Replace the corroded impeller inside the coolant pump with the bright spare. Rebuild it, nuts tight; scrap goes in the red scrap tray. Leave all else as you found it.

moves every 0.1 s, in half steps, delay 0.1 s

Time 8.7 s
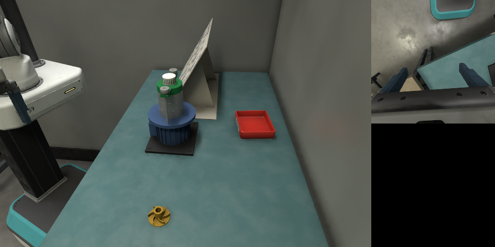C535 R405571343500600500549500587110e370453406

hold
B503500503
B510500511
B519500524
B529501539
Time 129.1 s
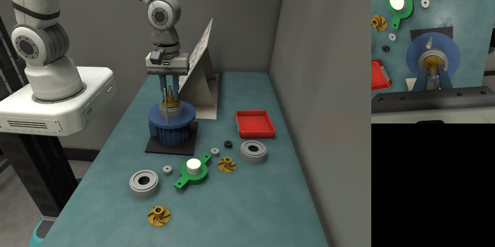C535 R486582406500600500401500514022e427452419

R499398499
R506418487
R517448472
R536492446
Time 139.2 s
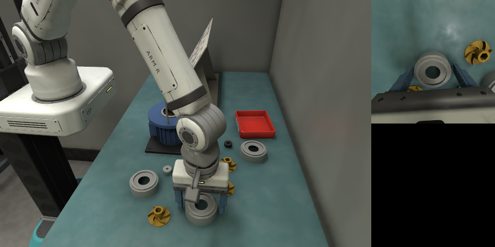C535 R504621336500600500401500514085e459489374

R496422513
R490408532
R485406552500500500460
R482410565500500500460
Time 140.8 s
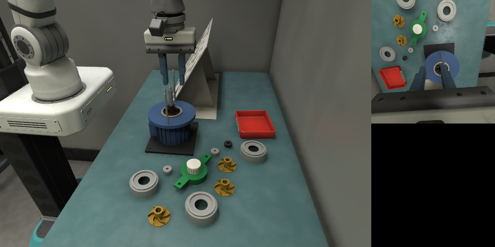C535 R489565394500600499401500514031e418449419

R483556566
R491588540
R495606520
R499606507
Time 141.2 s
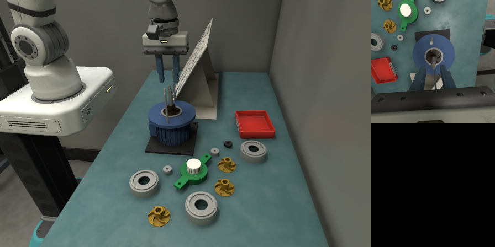C535 R485578406500600500401500514031e426451419

R499588501
R500562500
R500534500
hold
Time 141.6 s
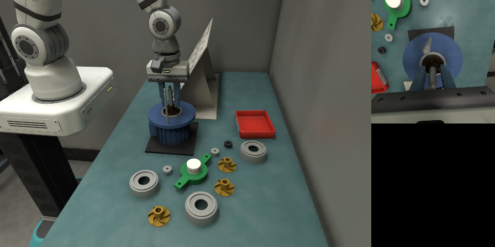C535 R485594406500600500401500514031e438456417

R500502500
hold
R500500500500500500470
hold
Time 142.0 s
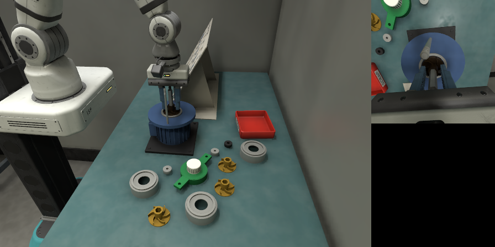C535 R485595406500600500401500514031e438457417

hold
hold
hold
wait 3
R500468500
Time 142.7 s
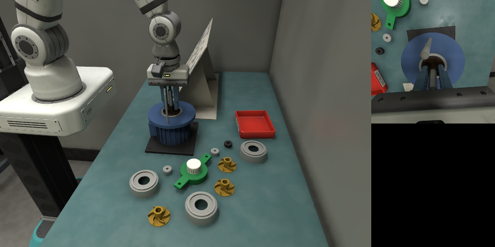C535 R485595406500600500401500514022e438457417

R500436500
R497406500
R499396499
R500402500
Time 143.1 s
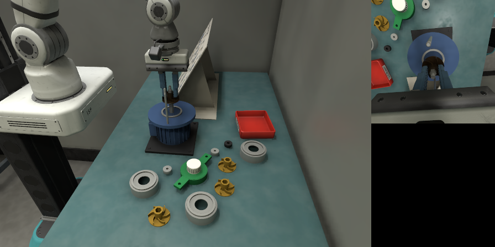C535 R485579406500600500401500514022e424451419

R504420498
R527456492
R552490485
R577524484
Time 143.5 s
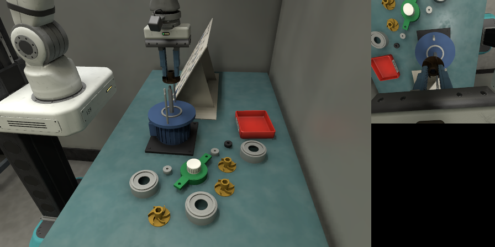C535 R490568405500600500401500514022e421450420

R593540487
R599550493
R598554497
R595558503
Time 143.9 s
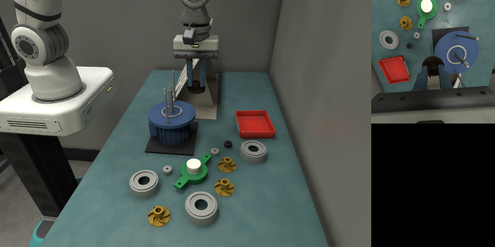C535 R509578403499600500401499514022e441458416

R595558508
R594560516
R593560523
R590560528
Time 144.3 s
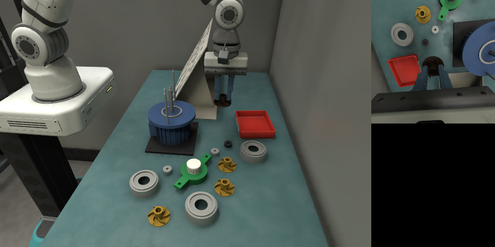C535 R529590405499600500401499514022e460471416

R589558533
R587558539
R583558543
R571552543
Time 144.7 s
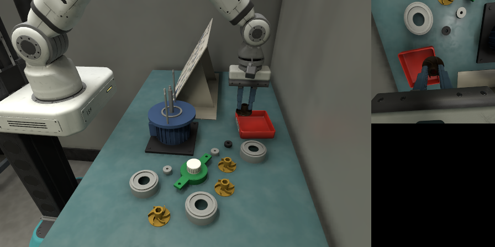C535 R546602412499600500401499514022e474486419

R554540539
R532520524
hold
hold
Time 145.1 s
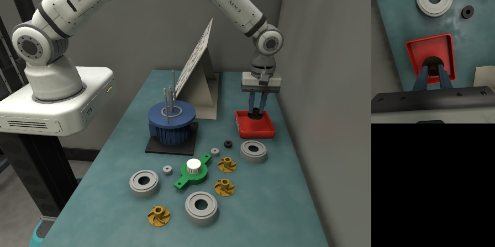C535 R554608417500600500401500514022e480494421

hold
R499510499
R499522499
R499542499
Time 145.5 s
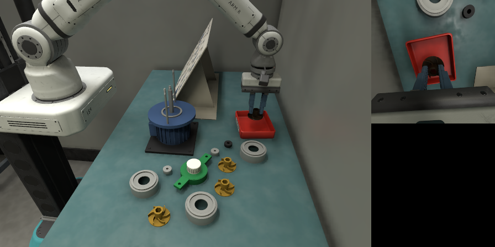C535 R554610417500600500401500514022e480495421

R500552500
R500546500
R500532500
R500514500500502497500
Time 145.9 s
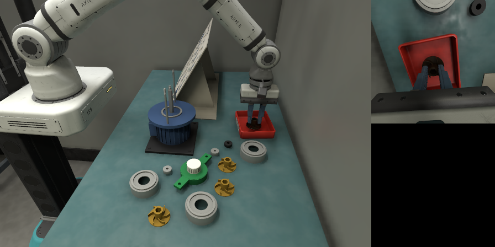C535 R554619417500600500401500514022e483500421

hold
R500502500500500500500
hold
hold
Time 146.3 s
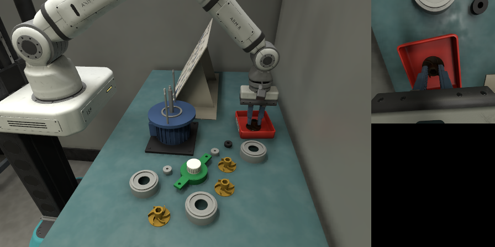C535 R554619417500600500401500515022e483500421

R500504500500500500510
R500504500500500500508
hold
R500502500
R500494500
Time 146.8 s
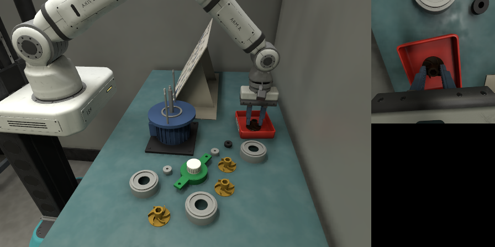C535 R554620417500600500401500515030e484500421

R499470499
R496444496
R478436477
R460446455
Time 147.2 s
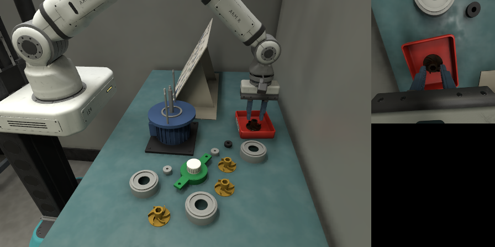C535 R552611415500600500401500515030e480494420

R442462430
R430474417
R424486411
R424492411
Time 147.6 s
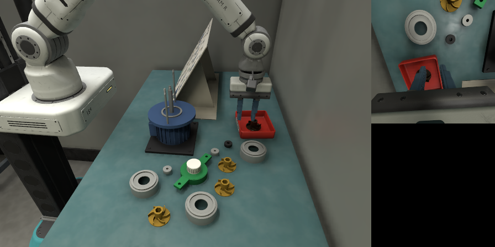C535 R539605400500600500401500515030e471483412

R424498411
R422500410
R422502410
R422504410
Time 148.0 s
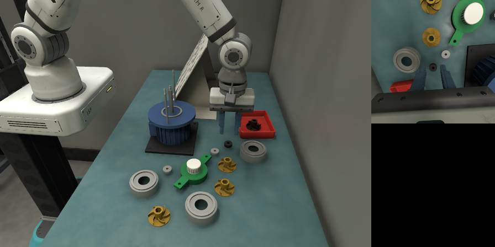C535 R523605382500600501401500515030e463477402

R424506411
R422508410
R422508410
R422506410
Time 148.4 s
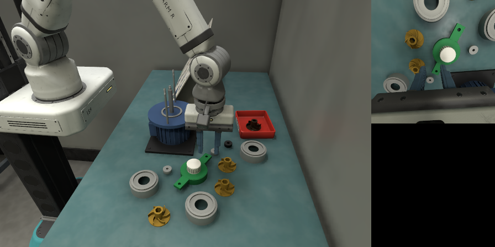C535 R507607364500600501401500515030e456475392

R424508411
R424508411
R422510410
R424510411
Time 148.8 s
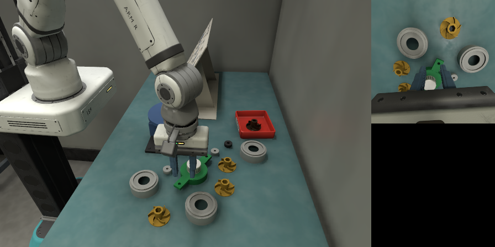C535 R491608346500600501401500515030e448474381

R431510424
R446506437
R469504463
hold
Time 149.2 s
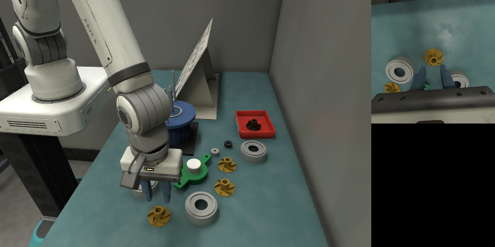C535 R479610333500600501401500515030e443476373

hold
hold
R503518500500494500500
R504538501500488500500
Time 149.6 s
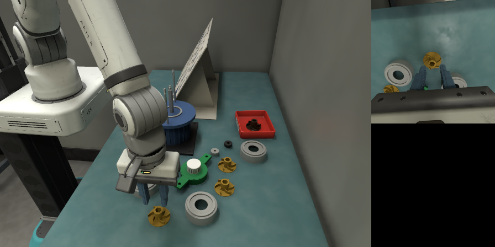C535 R479611333500600500401500513030e443476373

R504550501
R503544500
R500528500
hold
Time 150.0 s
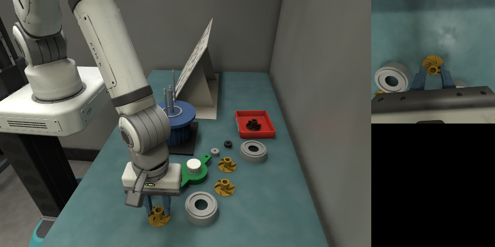C535 R480620333500600500400500509030e447482369

hold
R500498500499500499470
R500500500
hold
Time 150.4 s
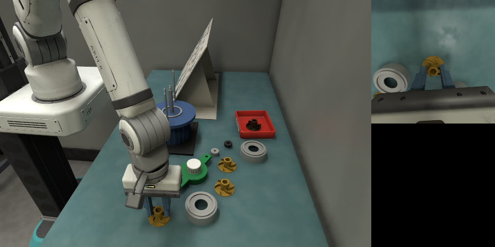C535 R480620333501600500400501509023e447482369

hold
hold
hold
R499468501
R500432506
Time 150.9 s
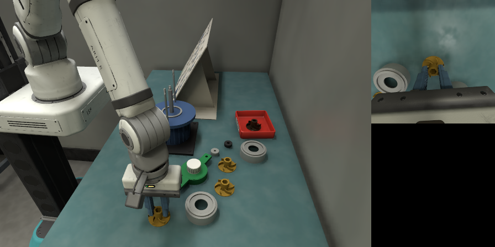C535 R480618333500600500400500509022e446481370

R501400517500502500500
R501392531
R504392547
R503398559
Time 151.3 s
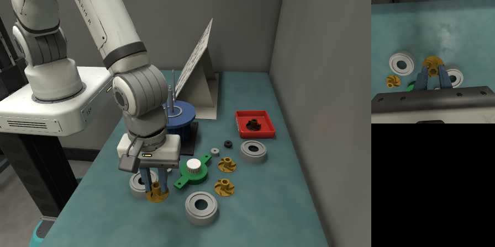C535 R480597339501600500401501510022e438467382

R503406571501502501500
R504412579
R505420589500502500500
R506426595500502500500
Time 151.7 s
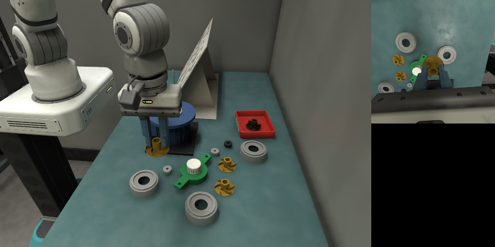C535 R482579354500600499401500511022e429456398

R505434599
R505438602
R506446606501502501500
R506452609
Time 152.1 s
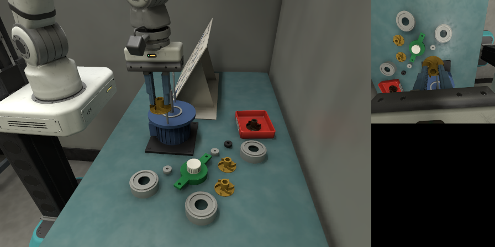C535 R483566375500600499401500512022e419450412

R507462612503502500500
R508474613
R506496609501502499500
R507520596
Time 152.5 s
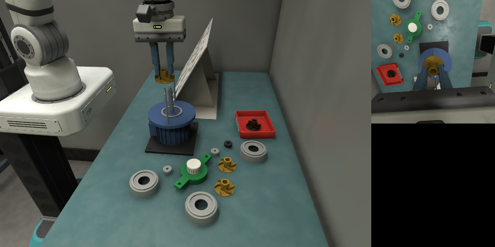C535 R484561397500600499401500514022e412448420

R504544566501502501500
R505558537
R503544514
hold
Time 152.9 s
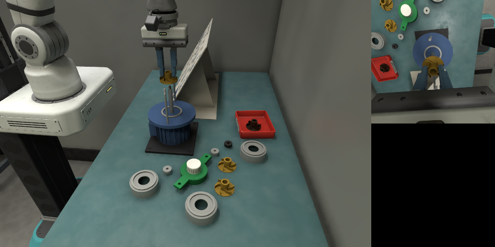C535 R486570407499600500401499515022e418449421

hold
hold
R501502499
R501504499
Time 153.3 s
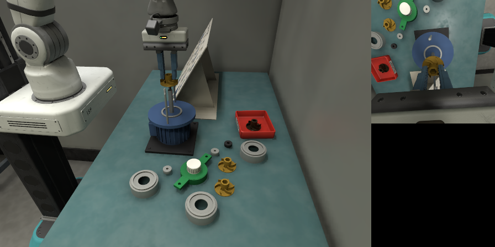C535 R485571407500600500401500515022e418449421

R500506500
R500508500
R500520500
R500532500
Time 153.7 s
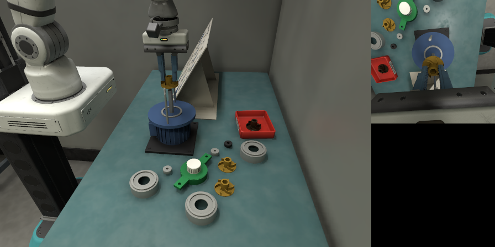C535 R486573407500600500401500515022e420450420

R500534500
R500526500
R500512500
hold
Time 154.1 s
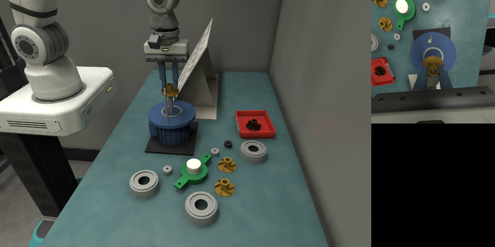C535 R486579406500600500401500515022e424451420

hold
hold
R500526500
R500552500
R500568500
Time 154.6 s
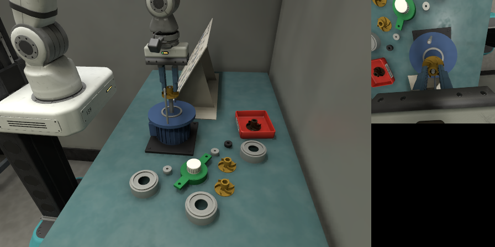C535 R486584406500600500401500515022e429452419

R500566500501500499500
R500552500
R501534499
R500514500
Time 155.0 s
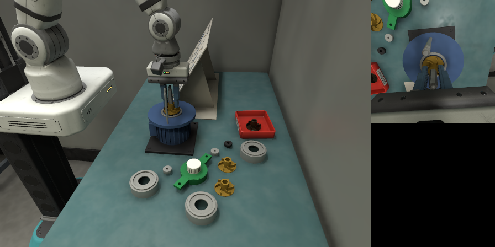C535 R486595406500600500401500515022e438456417

hold
hold
R500502500500500500510
R500502500500500500508
hold
